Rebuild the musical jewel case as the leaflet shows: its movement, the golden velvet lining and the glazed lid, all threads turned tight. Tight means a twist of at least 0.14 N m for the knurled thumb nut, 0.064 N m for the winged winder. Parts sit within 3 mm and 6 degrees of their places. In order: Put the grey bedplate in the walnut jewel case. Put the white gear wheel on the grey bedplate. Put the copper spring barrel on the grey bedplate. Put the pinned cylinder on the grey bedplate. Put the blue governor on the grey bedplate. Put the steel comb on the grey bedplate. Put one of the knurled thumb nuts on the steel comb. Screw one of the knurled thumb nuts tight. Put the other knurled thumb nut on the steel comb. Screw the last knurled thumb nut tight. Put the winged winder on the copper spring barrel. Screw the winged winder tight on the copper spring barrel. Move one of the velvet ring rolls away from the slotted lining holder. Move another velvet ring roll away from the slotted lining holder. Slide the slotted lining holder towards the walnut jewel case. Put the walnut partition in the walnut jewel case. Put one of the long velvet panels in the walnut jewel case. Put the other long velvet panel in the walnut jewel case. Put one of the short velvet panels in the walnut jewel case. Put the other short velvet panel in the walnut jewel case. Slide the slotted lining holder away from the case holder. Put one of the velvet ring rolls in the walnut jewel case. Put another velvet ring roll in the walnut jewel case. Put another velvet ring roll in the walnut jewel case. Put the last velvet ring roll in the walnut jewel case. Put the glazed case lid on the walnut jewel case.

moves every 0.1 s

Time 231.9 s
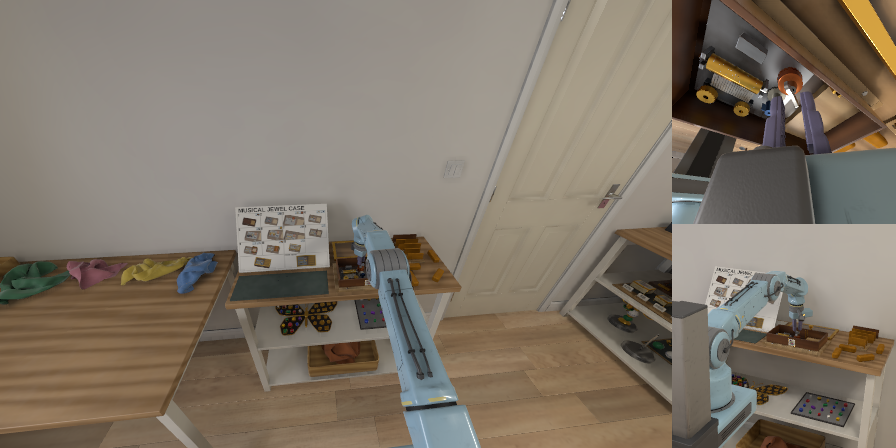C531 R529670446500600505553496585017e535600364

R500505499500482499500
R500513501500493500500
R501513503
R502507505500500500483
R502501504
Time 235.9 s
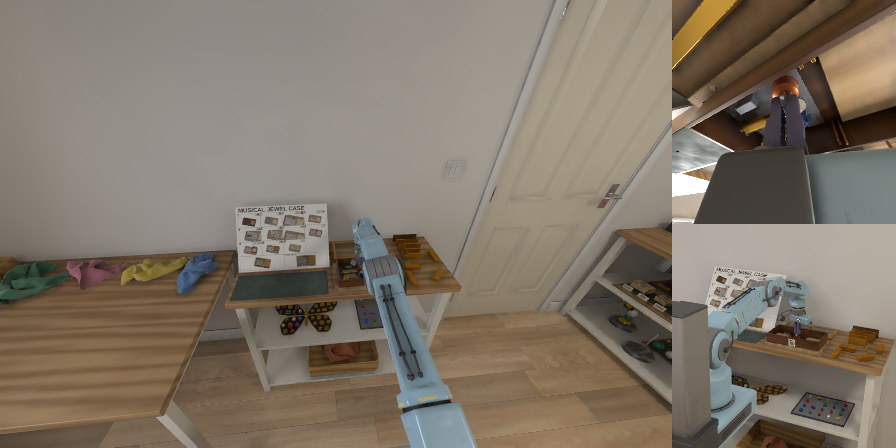C531 R530674448500600505597501477003e533607365

R499500499500517501500
R499500499500517502500
R499500499500517502500
R499500499500517502500
R499500499500517502500
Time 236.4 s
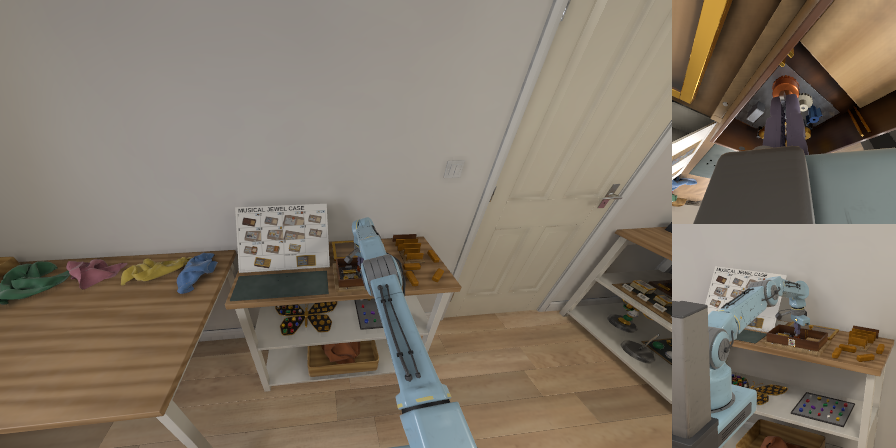C531 R530674448501600505584502446003e532607365

R499500499500517502500
R499500499500517502500
R499500499500516503500
R499500499499516503500
R499500499499517503500
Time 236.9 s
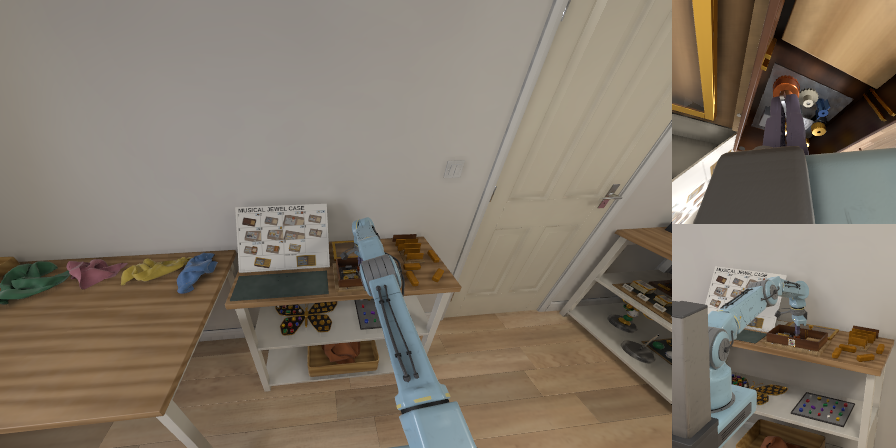C531 R530674448501600505565503424003e532608365

R499500499500517503500
R499500499500517503500
R499500499500517502500
R499500499500517502500
R499500499500515503500
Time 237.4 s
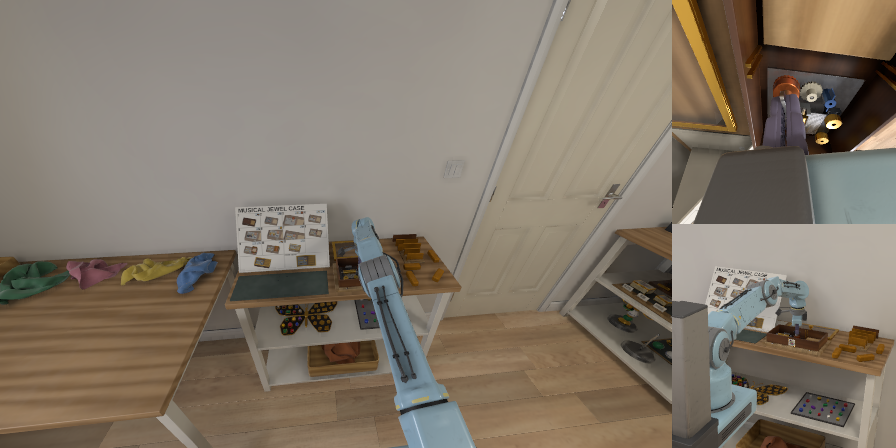C531 R530674448501600505538504408003e531609365

R499500499500510503500
hold
hold
R500500500500500500500
hold
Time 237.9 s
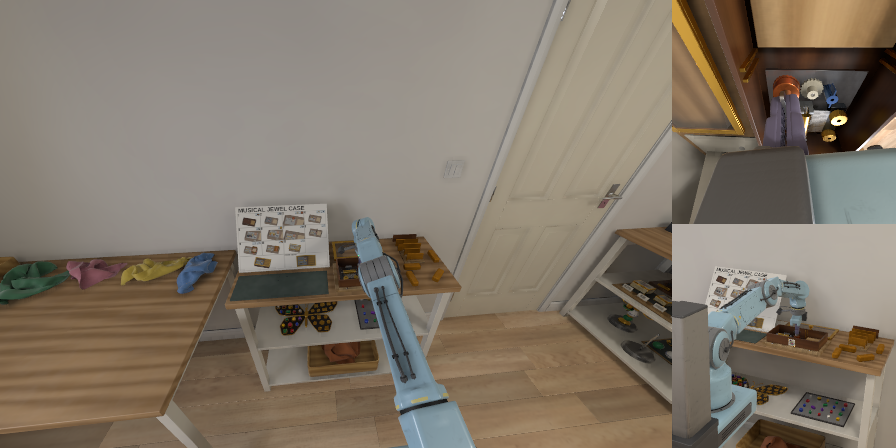C531 R530674448501600505530504405003e531609365

hold
hold
R500499500501500500511
hold
hold
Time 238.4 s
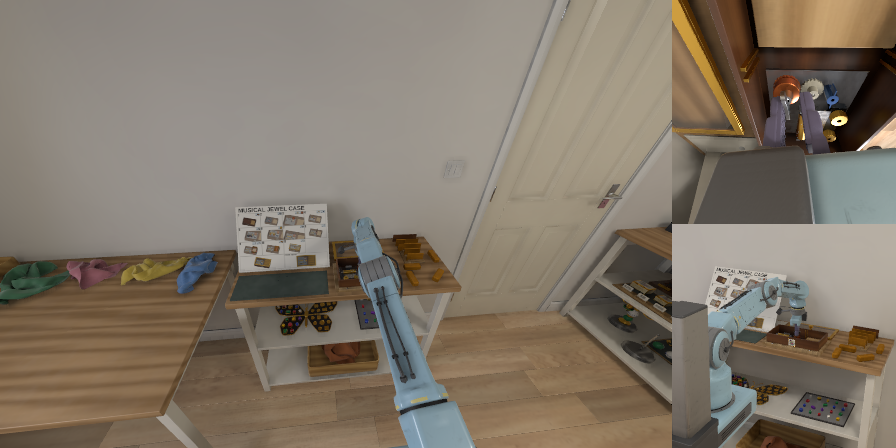C531 R530674448502600505531504405017e531609365

hold
hold
R499500500500501501500
R498500501500501502500
R498500502
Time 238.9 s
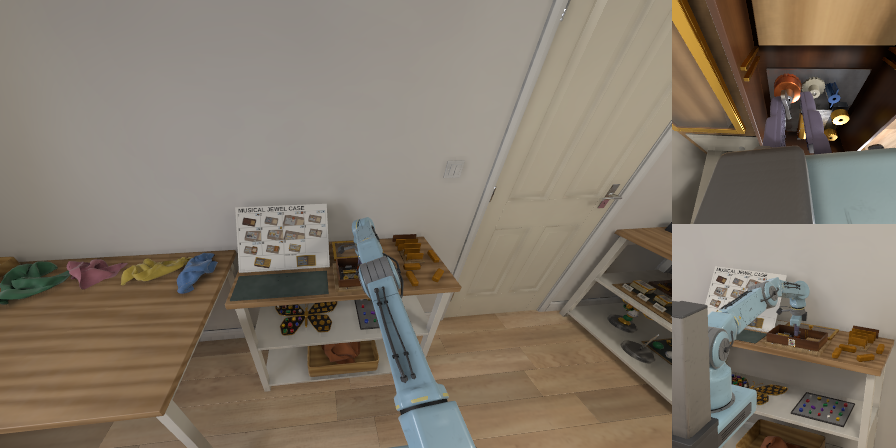C531 R530674449500600505530505405017e531610365

hold
hold
hold
R500492499
R500485499500498500500
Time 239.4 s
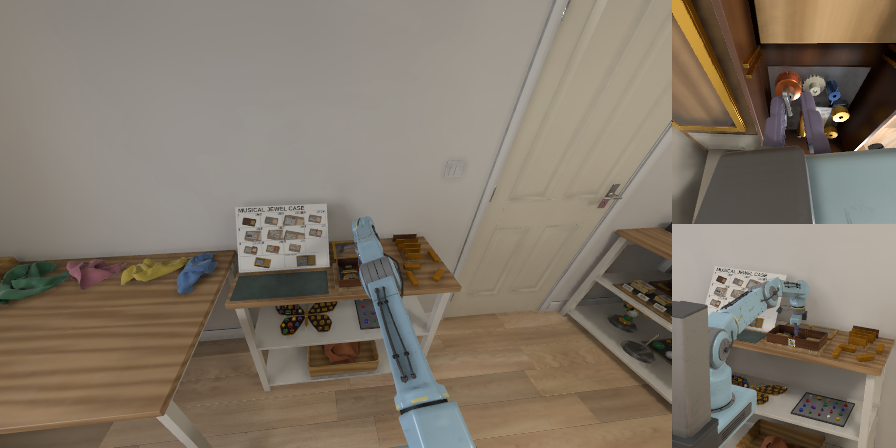C531 R529673449500600505530505405017e532610365

R500487498500492500500
R500497498500483499500
R500501499500468498500
R498499499500455498500
R499500499500449497500
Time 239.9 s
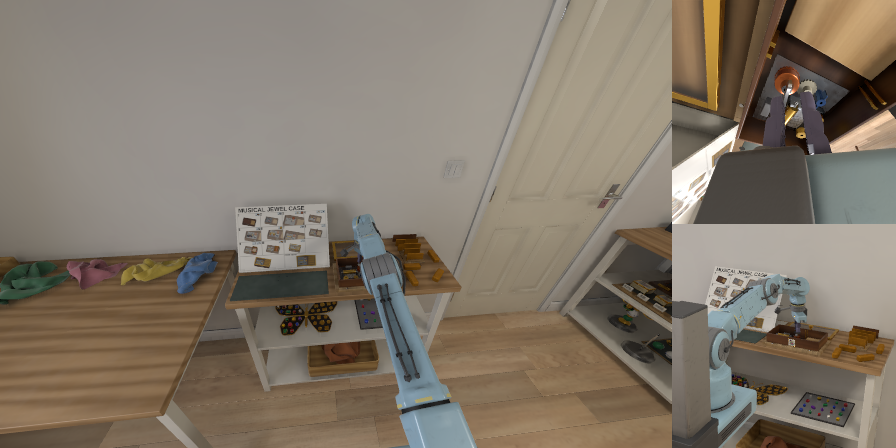C531 R529669448499600505569504427017e532606365

R498500499501447497500
R498500498501447497500
R499500498500446497500
R500500498500446497500
R500500498501446497500
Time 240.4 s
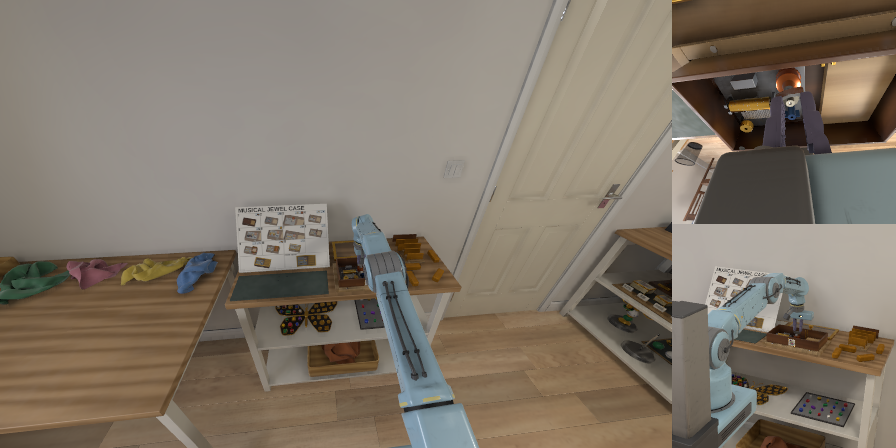C531 R529670447499600505596499529017e534603364

R500499497501446497500
R501500497500447497500
R502501498500447497500
R502500498501446497500
R502499498501446497500
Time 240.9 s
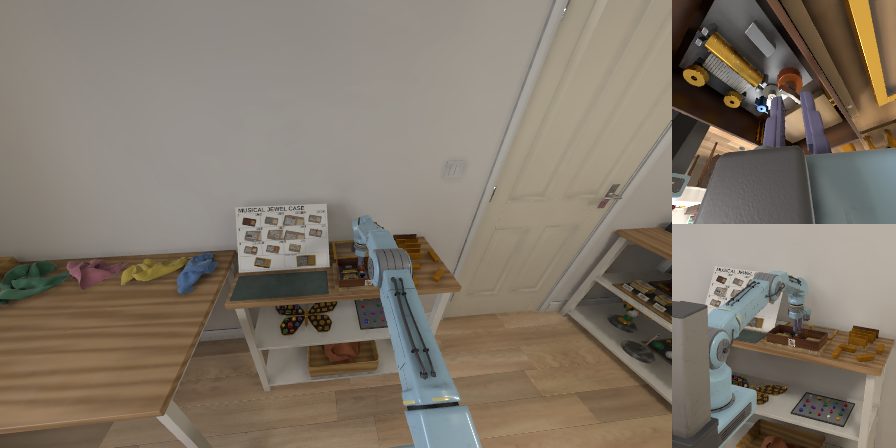C531 R529669446499600505527495596017e537600364

R504500498500447497500
R503501499500457498500
R502501500500471499500
R501506501500485499500
R501513501
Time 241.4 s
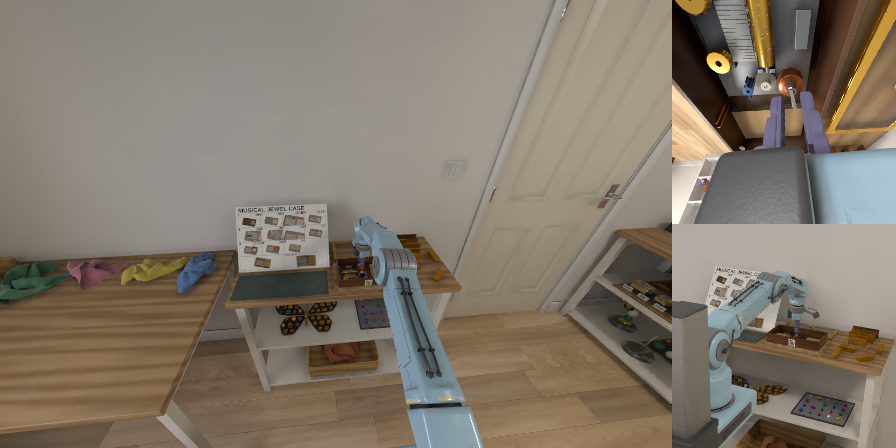C531 R530671446500600505470495595017e539599364

R499512503
R498505506500500500483
hold
hold
R500500500
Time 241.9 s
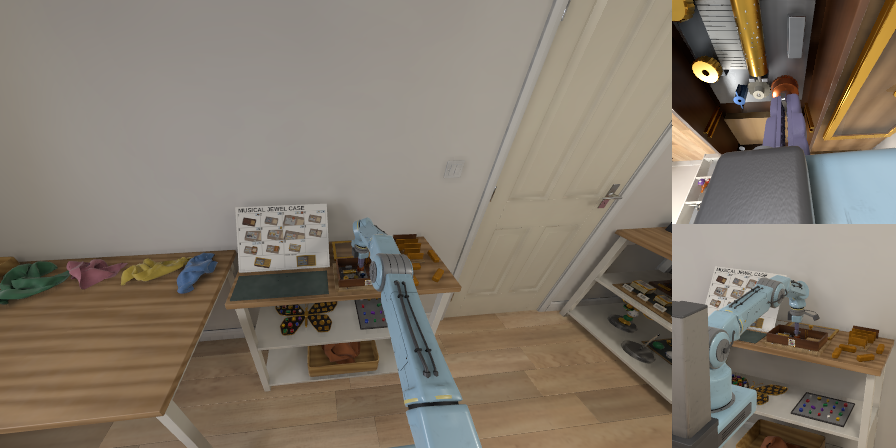C531 R530674447500600505470495595004e539605365

hold
hold
hold
hold
R501500499501507501500
R501500499501514501500
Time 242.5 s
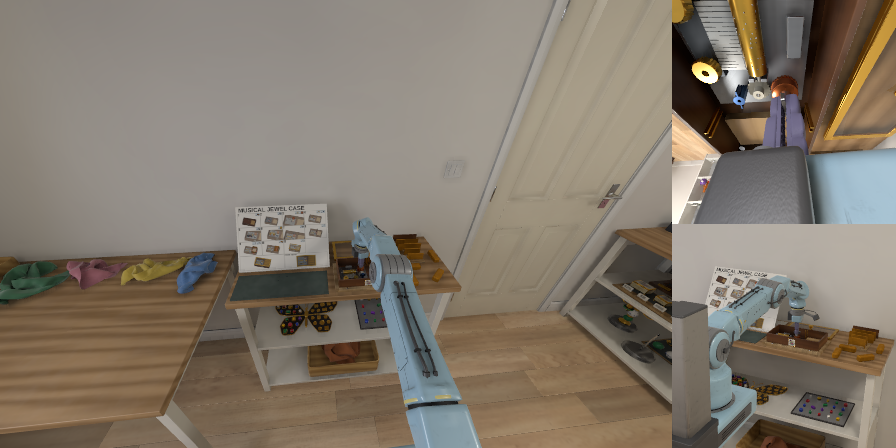C531 R530674447500600505473495596003e538605365

R501500499500517501500
R500501499500516502500
R500501499500512502500
R501500499500508501500
R501500499500507501500
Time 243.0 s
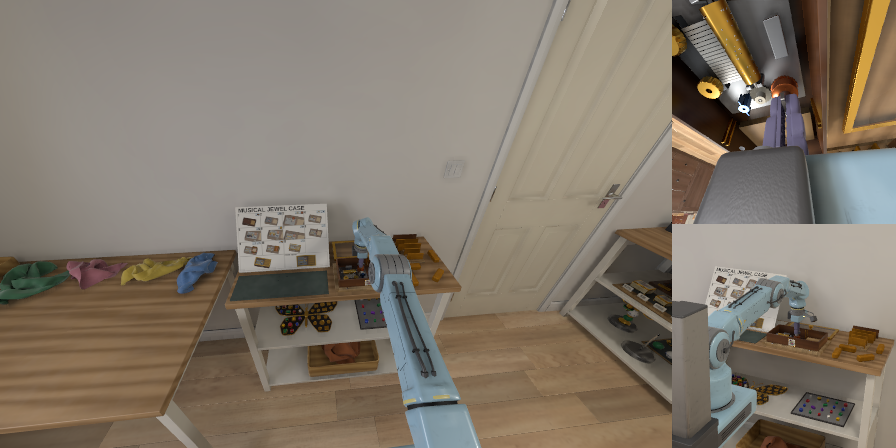C531 R530674447500600504497496600003e538606365

R501500499501506501500
R501501499501506501500
R501501499500507501500
R501501499500510501500
R500501499500514501500
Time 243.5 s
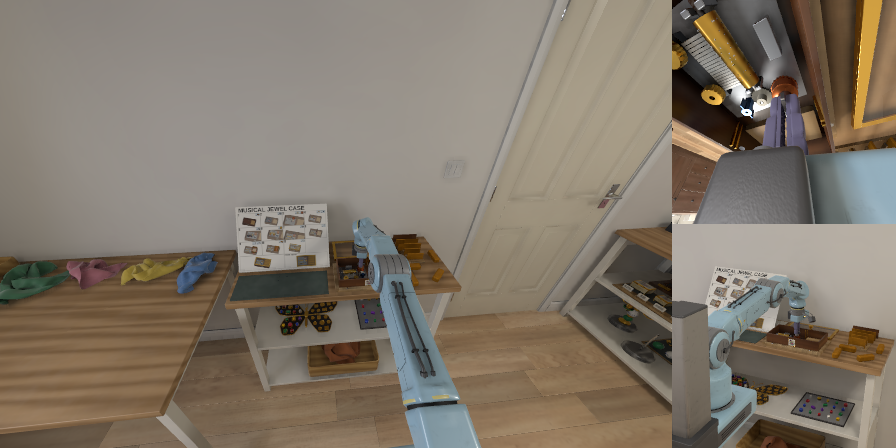C531 R530674447500600505510495599003e537606365

R500501499500517501500
R501501499500517502500
R501501499500517502500
R501501498500517501500
R500501498501517501500
